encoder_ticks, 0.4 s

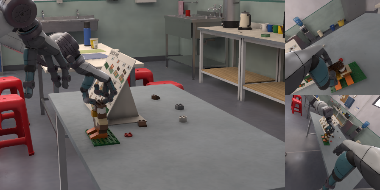R joints -16 58 61 123 -78 90 142, 384 -539 295, 1 0 -100, 66 75 0, 119, tips 21 -14 152, 30 130 154, 6 130 155. L joints 80 21 -78 115 27 -98 87, 610 -113 127, -1 -7 -100, -100 -6 1, 13, tips 25 -35 134, 26 -81 135, 9 -56 79. Torso joints 495. Base. Camera 298 -1832 554, 26 94 -22, 96 -27 -2
1864,2708,2744,3443,1160,3072,3666,119,21,-14,152,30,130,154,6,130,155,2964,2287,1158,3360,2359,939,3041,13,25,-35,134,26,-81,135,9,-56,79,495,0,0,2048

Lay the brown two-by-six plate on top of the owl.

1865,2711,2743,3440,1161,3070,3666,119,21,-14,152,30,130,154,6,130,155,2956,2287,1151,3350,2350,949,3040,0,27,-55,125,29,-63,126,9,-56,79,494,0,0,2048
